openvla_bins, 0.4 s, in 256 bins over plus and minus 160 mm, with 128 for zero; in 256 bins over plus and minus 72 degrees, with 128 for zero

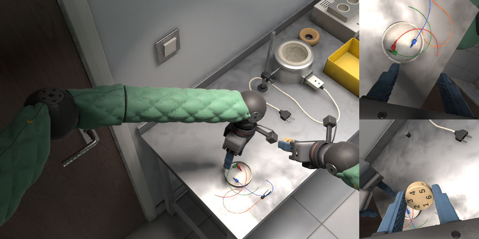R 311 71 1120, -36 -12 92, 93 -2 36, 39. L 161 116 1185, -11 72 69, -57 52 -64, 60. Camera 1190, -6 -53 -85

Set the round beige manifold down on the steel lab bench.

127 128 128 127 128 129 68 142 91 128 133 143 149 163
